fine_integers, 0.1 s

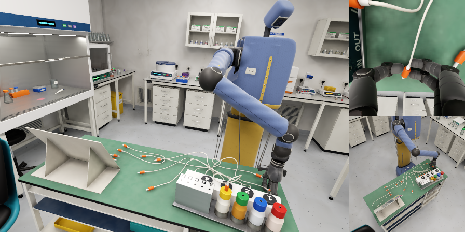R 661 157 2, 0 1 -100, -99 -12 0, 10, tips 0 -18 158, 15 14 160, -15 15 160. Base. Camera 1560 -61 718, -86 -32 -38, -37 93 6
66087,15717,205,-23485,20770,189,1010,0,-1807,15831,1517,1424,15957,-1517,1482,16018,0,0,0

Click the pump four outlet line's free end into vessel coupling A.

66089,15708,120,-23486,20770,189,1185,0,-2046,15820,1517,1024,15957,-1517,1682,15999,-3,1,3
